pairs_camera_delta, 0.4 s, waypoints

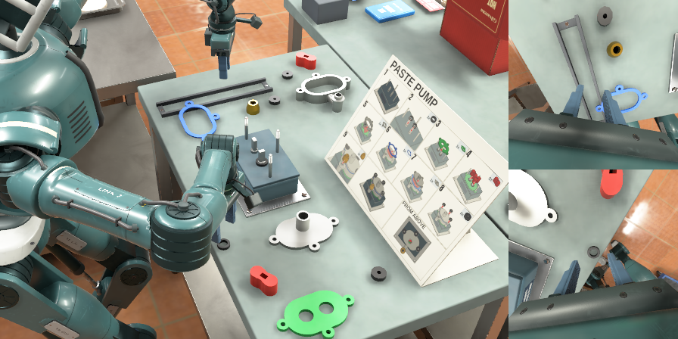R -65 119 1329, 0 74 68, -46 60 -65, 52. L -78 -262 1678, 1 74 67, -10 67 -74, 36. Base. Camera 1044, 0 -74 -68

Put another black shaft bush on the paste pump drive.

R: position x=+0 y=+38 z=+33 rotation rx=-0.5 ry=-0.4 rz=-0.4 | L: position x=-1 y=-2 z=+4 rotation rx=+0.3 ry=-0.3 rz=-0.1 | base forward=+0 left=+0 turn_left=+0.0
